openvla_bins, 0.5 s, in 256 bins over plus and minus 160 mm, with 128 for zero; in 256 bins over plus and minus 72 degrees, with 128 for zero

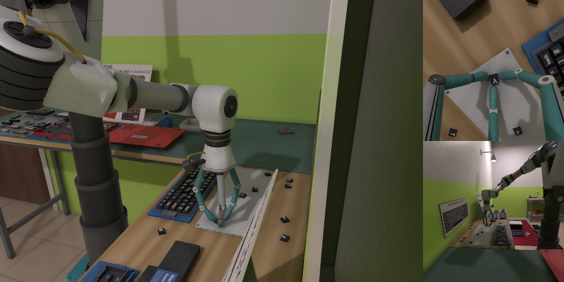R 19 192 777, 3 93 37, -12 -36 93, 22, tips 0 -17 199, 15 9 198, -15 8 199. Base. Camera 474, -3 -93 -37

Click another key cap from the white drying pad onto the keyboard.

128 129 129 128 128 128 0 128 132 128 125 126 128 131 126 128 128 128 128
